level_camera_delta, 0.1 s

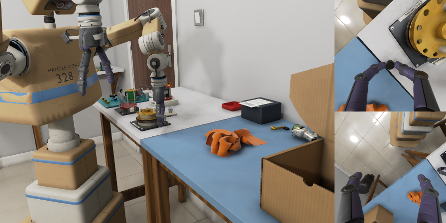R -197 153 802, 0 100 0, 31 0 95, 126, tips 0 -74 146, 0 74 147. L -43 378 1112, -1 100 0, 12 0 99, 16, tips 0 16 146, 0 -17 146. Base. Camera 1236, -2 29 96, 100 5 0

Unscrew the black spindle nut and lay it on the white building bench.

R500500500 L500519501499500499485t500488495i500516494 B500500500
